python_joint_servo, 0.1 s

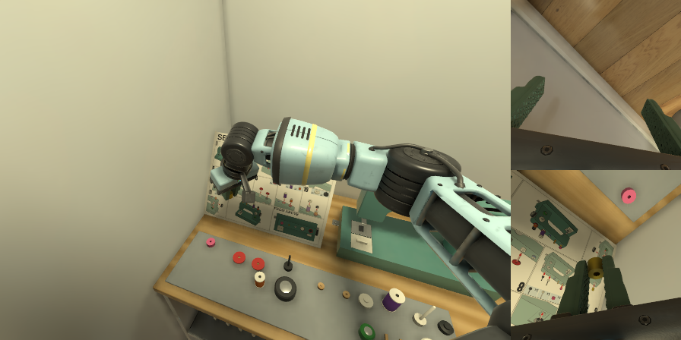R joints 101 21 -85 80 69 -74 40, 615 -74 965, 33 12 -94, -35 94 0, 17. L joints 3 8 0 33 2 -15 90, 46 355 372, 3 12 -99, -100 1 -3, 110. Torso joints 465. Base. Head -15 38. Camera 159 -23 1397, 76 -21 -61, -26 -96 0
right.servo_j([1.759, 0.373, -1.488, 1.397, 1.210, -1.300, 0.690])
right.gripper.move(0.017)
left.servo_j([0.047, 0.132, -0.003, 0.579, 0.029, -0.268, 1.579])
left.gripper.move(0.110)
torso.move(0.465)
base.move(0.000, 0.000, 0.000)
head.move(-0.267, 0.655)

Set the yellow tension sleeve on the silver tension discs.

right.servo_j([1.818, 0.437, -1.455, 1.435, 1.246, -1.384, 0.769])
right.gripper.move(0.013)
left.servo_j([0.048, 0.132, -0.003, 0.576, 0.030, -0.267, 1.579])
